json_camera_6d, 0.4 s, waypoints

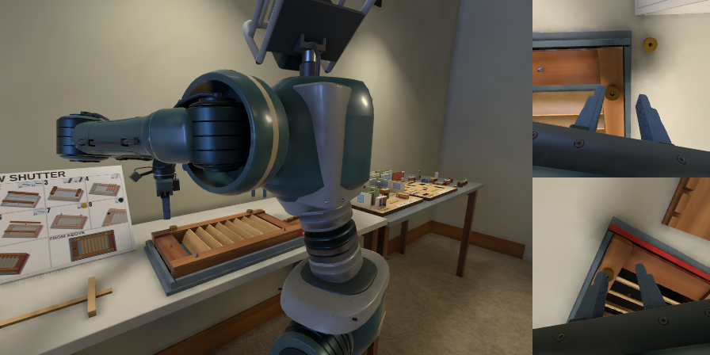R -29 66 1002, 0 98 19, 97 5 -24, 37. L -330 119 822, 0 98 19, -36 -18 92, 41. Base. Camera 388, 0 -98 -19
{"right": {"position": [-0.029, 0.066, 1.002], "rotation": [0.247, -0.186, 0.951, 0.969, 0.048, -0.243], "gripper": 0.037}, "left": {"position": [-0.330, 0.119, 0.822], "rotation": [-0.933, 0.065, -0.354, -0.360, -0.176, 0.916], "gripper": 0.041}, "base": [0.000, 0.000, 0.000]}

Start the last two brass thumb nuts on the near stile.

{"right": {"position": [0.044, 0.040, 1.027], "rotation": [-0.227, -0.185, 0.956, 0.974, -0.048, 0.222], "gripper": 0.037}, "left": {"position": [-0.368, 0.125, 0.830], "rotation": [-0.616, 0.147, -0.774, -0.788, -0.115, 0.605], "gripper": 0.041}, "base": [0.000, 0.000, 0.000]}
